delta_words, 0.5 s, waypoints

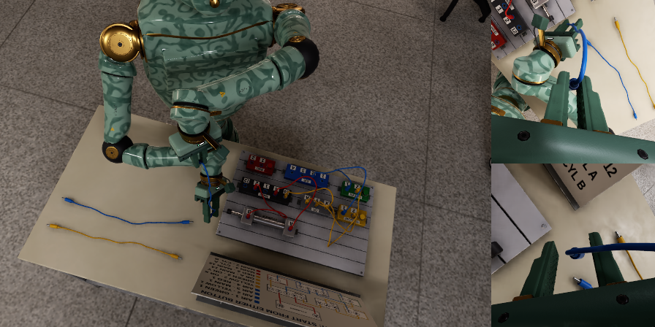R -10 1162 348, 3 74 -67, -56 -55 -62, 35. L -41 835 391, 6 99 -10, -84 0 -54, 10. Base. Camera 2083, 8 90 42, 100 -9 0

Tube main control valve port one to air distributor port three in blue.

R left 6 up 1 away 2 tipaway 1 cw 1 tipleft 1 L right 0 close 9 B500500500
